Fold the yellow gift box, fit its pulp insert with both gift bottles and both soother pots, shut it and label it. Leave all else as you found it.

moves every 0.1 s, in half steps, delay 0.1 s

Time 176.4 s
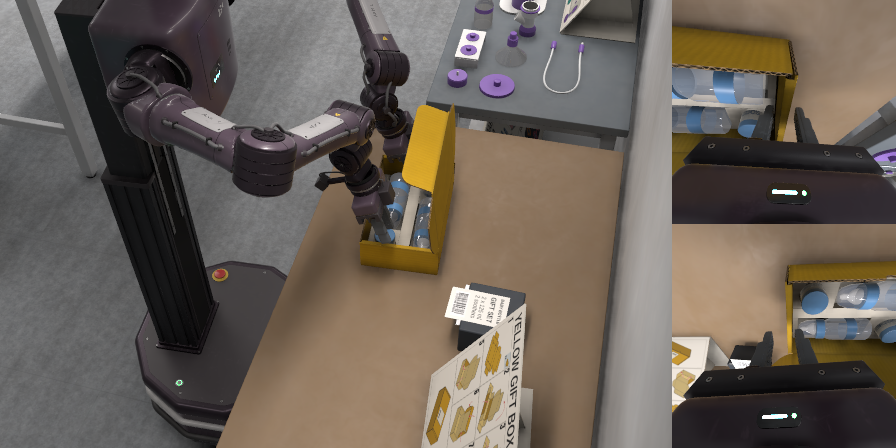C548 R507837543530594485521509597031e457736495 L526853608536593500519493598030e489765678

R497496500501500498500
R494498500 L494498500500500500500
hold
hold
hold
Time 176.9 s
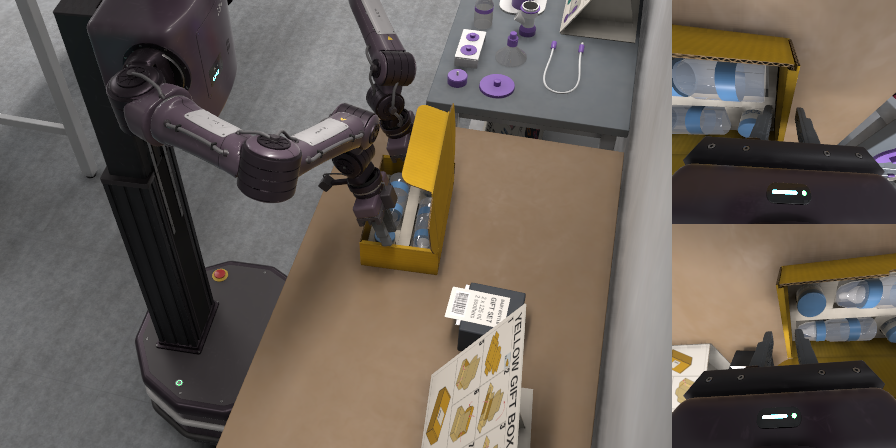C548 R507839544530594485524508597031e457739496 L526852608533594501519492598033e490764676

hold
hold
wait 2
R499498502
hold
R499498502
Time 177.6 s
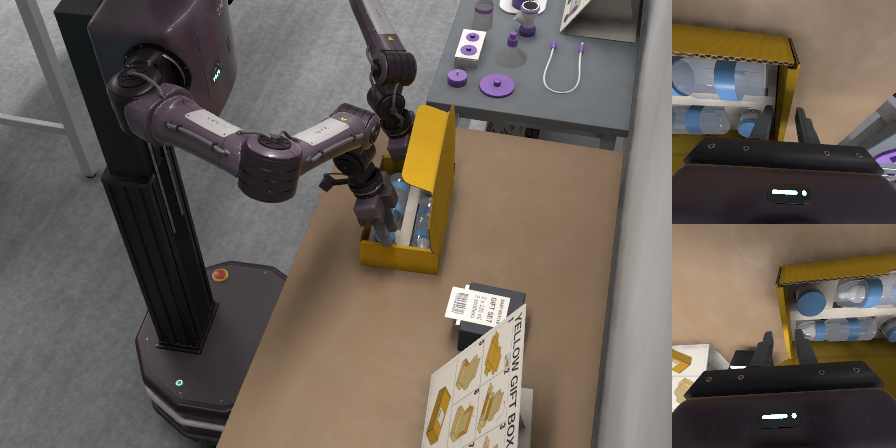C548 R507839544530594485524508597031e458739496 L526853607533594501519492598033e490764676

hold
hold
R510532495501498498500
R521564489504498498500 L499500502
R521572489506496500500e495552496 L500510500494500500500
R515562492507496498500e491550495 L500516500492502501500
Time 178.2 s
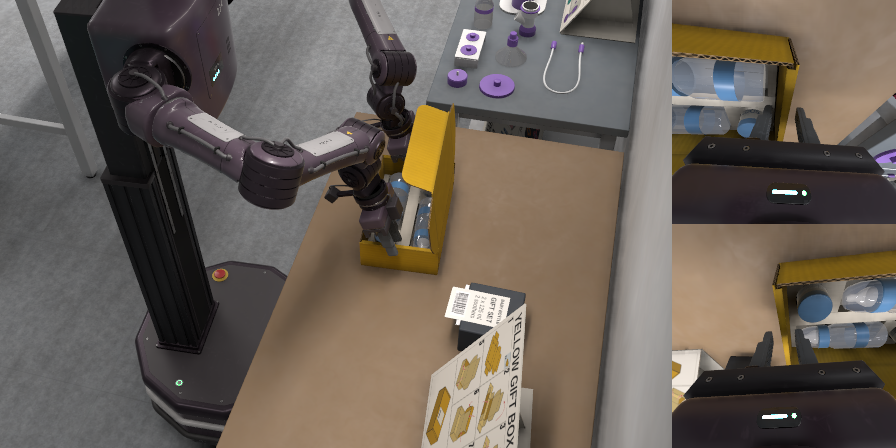C548 R511848543530594487523506597031e458743496 L526853607533594501519493598033e490764676

R507536495e494530498 L497510503494502500500
R498510499e497514500
hold
hold
R500498500
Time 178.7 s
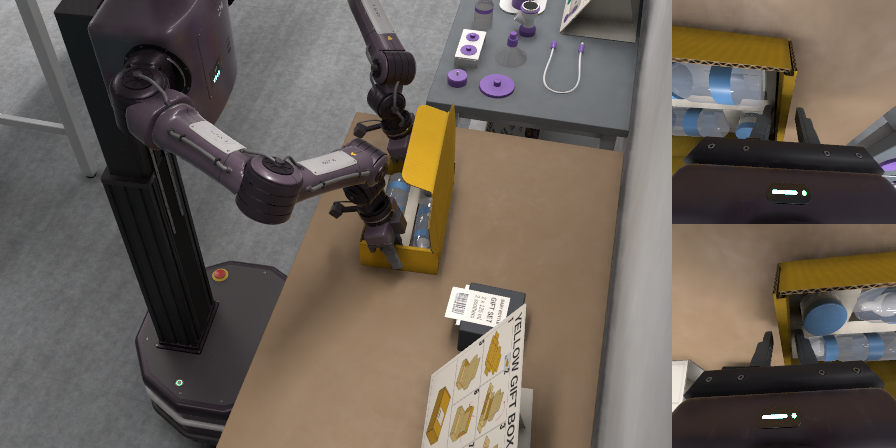C548 R512855542531594490521504598031e456750495 L526855608533594497520496598033e488765679

hold
hold
R499498502
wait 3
L490472502497500497540
L486448501495502493540
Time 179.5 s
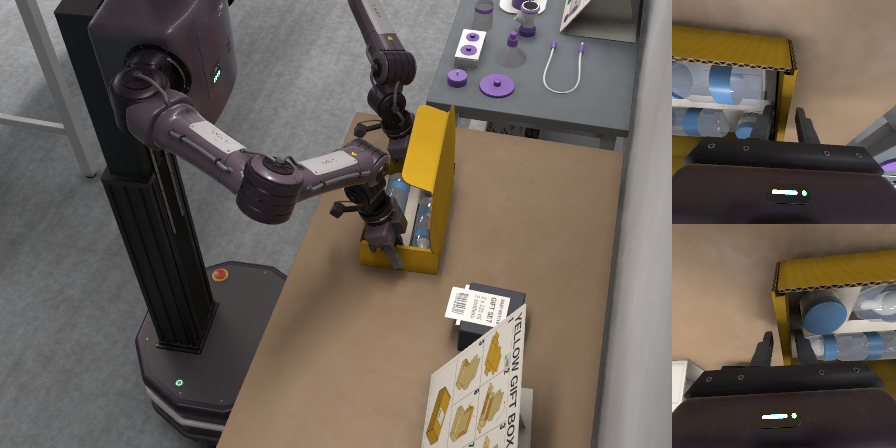C548 R512855542531594490521503598031e456750495 L526855608533594497520496598033e488765679

L492442488492502491540
L504450474492504491540
L520464459492504491540
L527484451492502493535
L526510464
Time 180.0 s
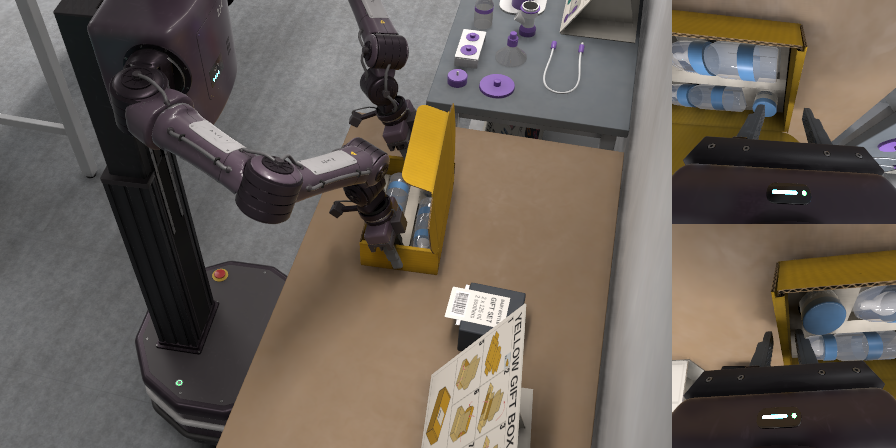C548 R512855542531594490521503598031e456750495 L527842603540591490522501598061e488762682

L522530484
L517540496500500503500
L514540496e503510481
L514538496500500503500
L513534498500500503500
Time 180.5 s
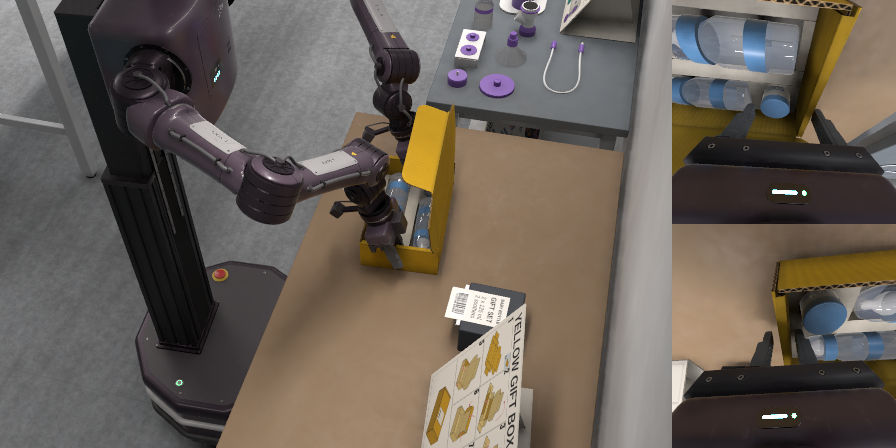C548 R512855542531594490521503598031e456750495 L533850597539591489522503598082e490765676

L504520498
hold
L499498502500500500500
hold
hold
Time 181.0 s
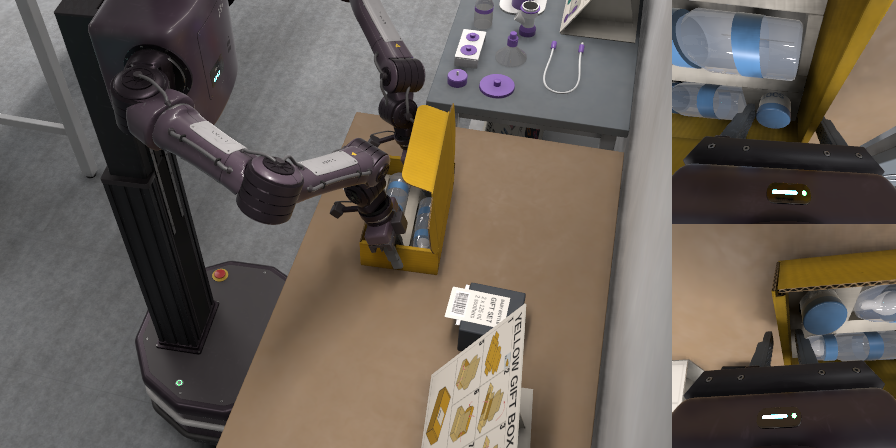C548 R512855542531594490521503598031e456750495 L535855597538592489522503598082e490766674

L500498500500500500487
hold
hold
hold
hold
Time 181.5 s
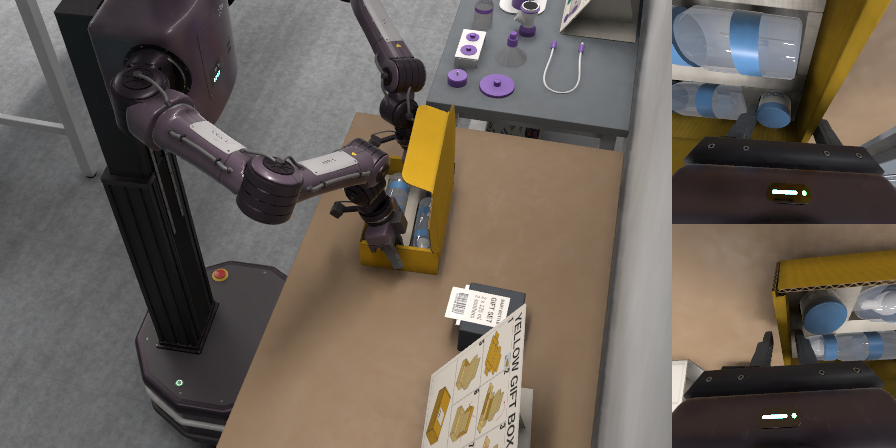C548 R512855542531594490521503598031e456750495 L535855597538592489522503598069e490766674

L497498500
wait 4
L496498499
hold
hold
L497498500
hold
L497498500500500500503
hold
hold
hold
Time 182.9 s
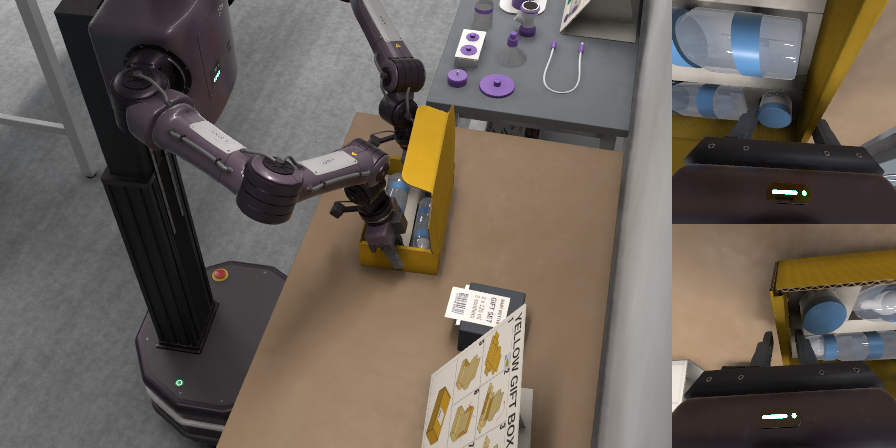C548 R512855542531594490521503598031e456750495 L535855597538592489522503597069e490766674

L497498500500500500497
hold
L499498502
hold
hold
hold
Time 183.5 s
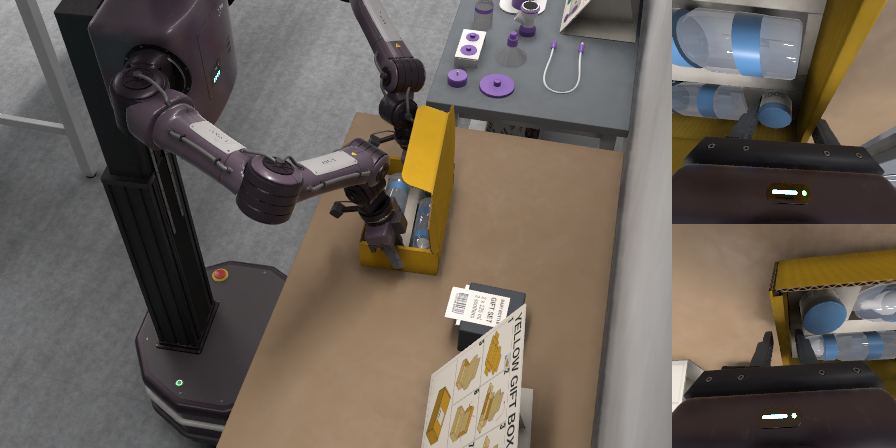C548 R512855542531594490521503598031e456750495 L535855597538592489522503597069e490766674

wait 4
L499500502
hold
hold
hold
L499498502500500500511
hold
hold
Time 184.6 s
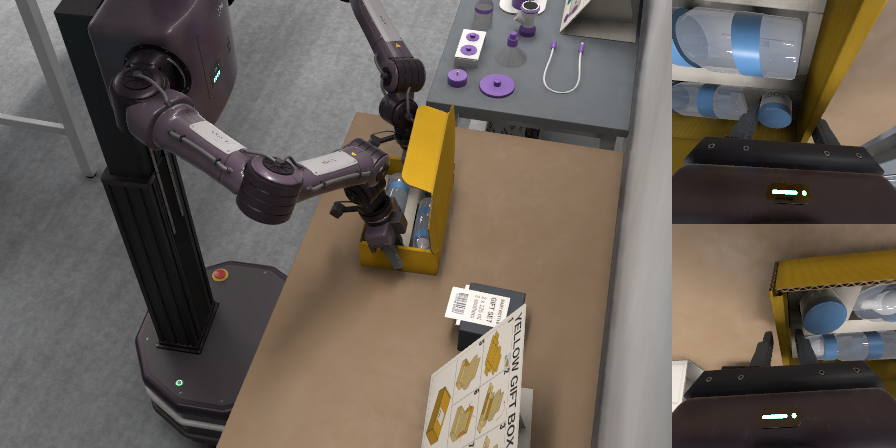C548 R512855542531594490521503598031e456750495 L535855597537592489522503597068e490766674

hold
hold
hold
hold
hold
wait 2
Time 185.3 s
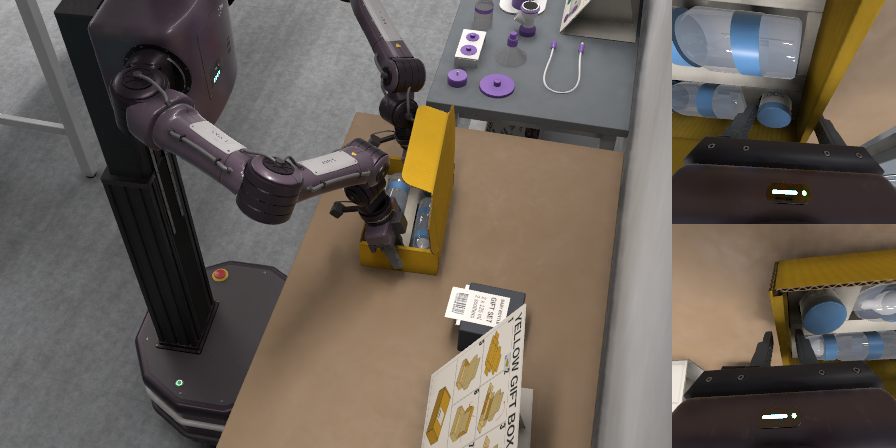C548 R512855542531594490521503598031e456750495 L535855597537592489522503597080e490766674

L493486502500500497500
L483464504498500496500
L475444507498500496500
L471434509500500494500e503474518
L463448524504498498464
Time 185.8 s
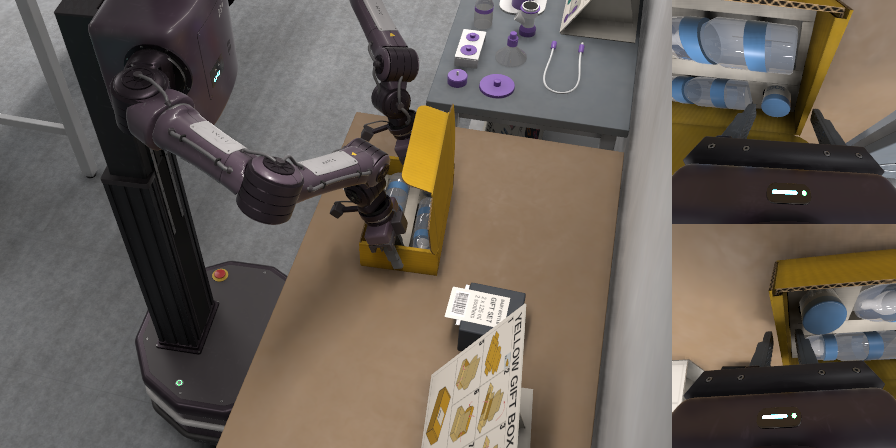C548 R512855542531594490521503598031e456750495 L531846598540591488522503597080e489764677

L455476546512496505500
R498498499499502502500 L464510551515496508460
R498498499496502502500 L487538533512496508460
R496500499494502500500 L502556515509496508460
R496500499494504500500 L510560504508498507465
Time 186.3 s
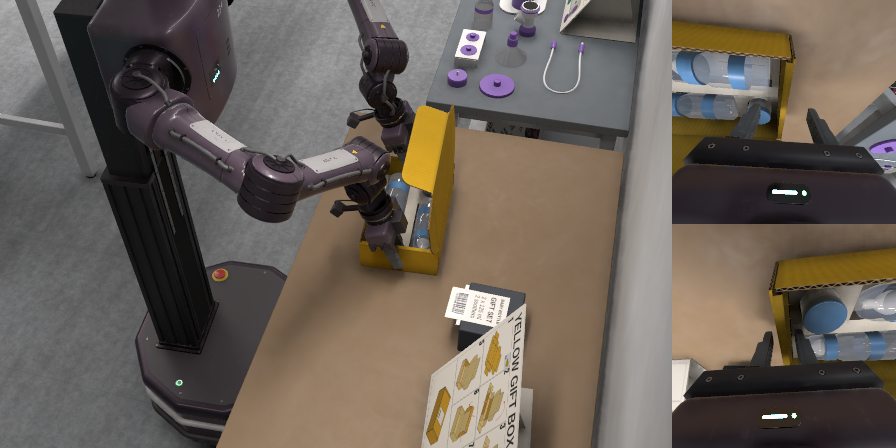C548 R512855542530594488523505597031e457750496 L524847607537593498519495598060e489762681

R495498496496504502500 L510546501506500505500
R495498490 L506520508
R492498488 L501502514
R492498485 L500498516
R495500485 L501498517e499492507
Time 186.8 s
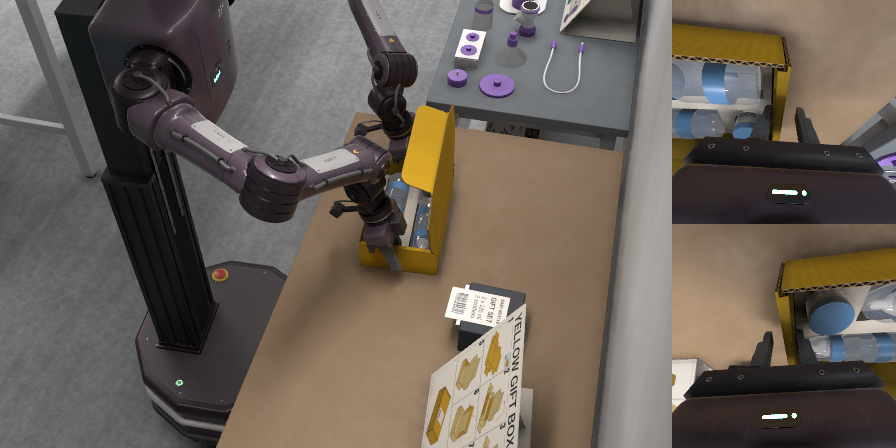C548 R511855540529594485524507597032e457750496 L526855609533594501519492598033e489766678

R496500480 L504498520501498498500
R494500476 L504498522
R493498478 L503498521
R494496479 L504496522
R494496479 L504496522
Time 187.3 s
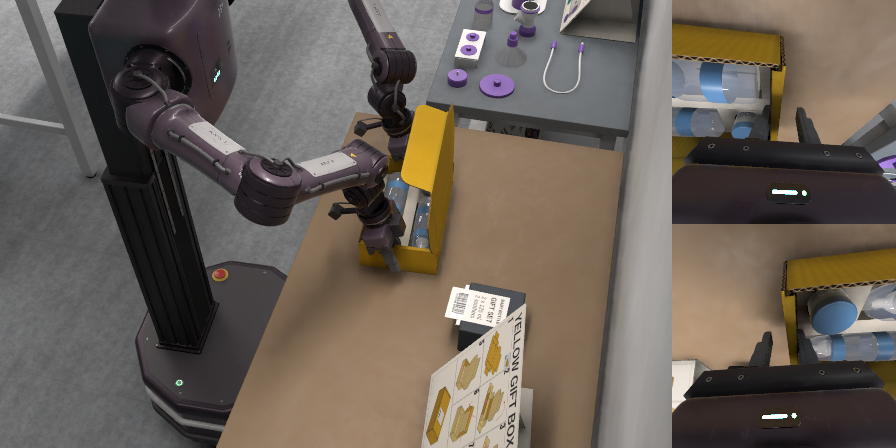C548 R511855539530595488523505597034e455749494 L526854609533594498520495598034e488765680

R494496479 L506496521
hold
R494502479 L504502520
R494506479 L503504521
R494508479 L503506521
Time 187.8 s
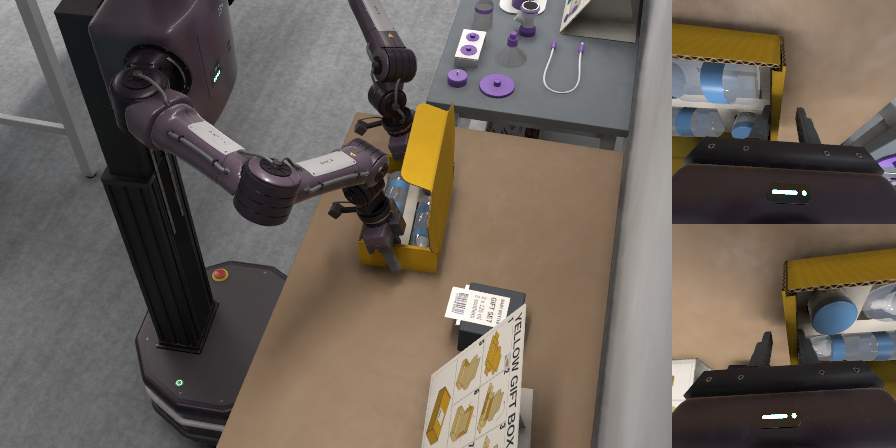C548 R511854540530595488523505597034e455749494 L527854609533594498520495598034e488765680

R494508479 L503508521
R495506482 L503506518
R496502489494502500500 L504502511504498498500
R498502493497502500500 L500502506503498500500
R500502500500500500500 L500502500500500500500
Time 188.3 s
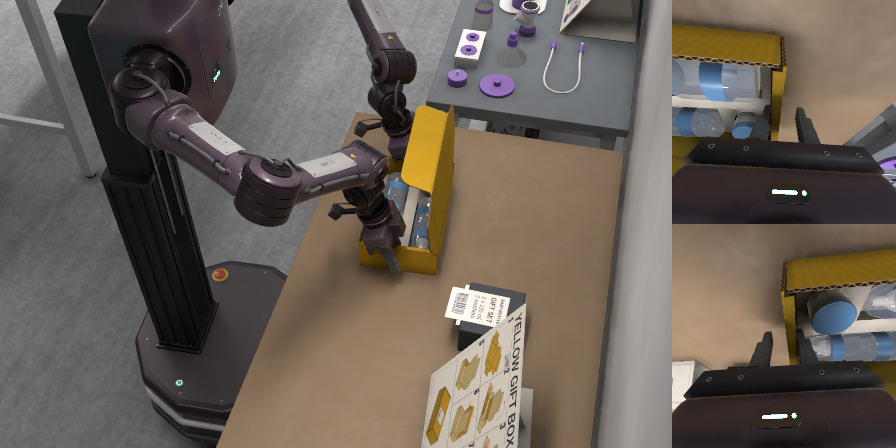C548 R511855540530594488523505597032e455750494 L527855609533594498520495598033e488765680

R500502506 L498502496
R502500510501500498500 L496500489497500500500
R504498511 L496498489
Re508494507 L497498495
R497498503
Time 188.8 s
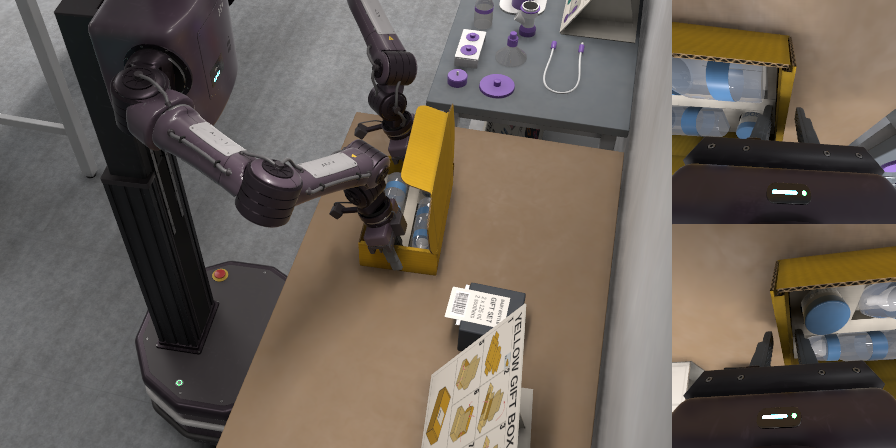C548 R512856542531594489523503597031e456751495 L526855607533594496520497598032e488766680

R497498500
hold
hold
hold
R497498500
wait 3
R497498497493502502500 L497496503507498498500
